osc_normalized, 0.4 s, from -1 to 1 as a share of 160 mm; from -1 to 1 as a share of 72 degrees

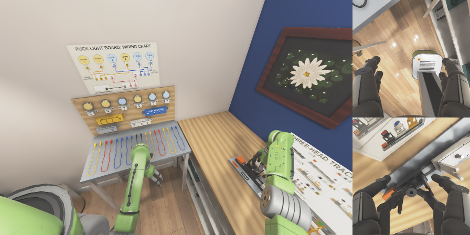R 588 -385 105, 0 0 -100, -100 3 0, 86, tips 18 -51 147, 18 51 146, -18 19 148, -18 -19 147. L 390 243 78, 0 0 -100, 0 -100 0, 126, tips 18 74 147, 18 -74 147, -18 -74 147, -18 74 147. Base. Camera 118 18 783, 77 17 -62, 22 -98 0

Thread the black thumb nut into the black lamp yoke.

[0.000, 0.001, -0.035, 0.000, 0.000, 0.000, -0.35, 0.000, 0.000, 0.000, 0.000, 0.000, 0.000, 0.000, 0.000, 0.000, 0.000, 0.000, 0.000, 0.000, 0.000, 0.000, 0.000, 0.000, 0.000, -1.00, 0.000, 0.000, 0.000, 0.000, 0.000, 0.000, 0.000, 0.000, 0.000, 0.000, 0.000, 0.000, 0.000, 0.000, 0.000]
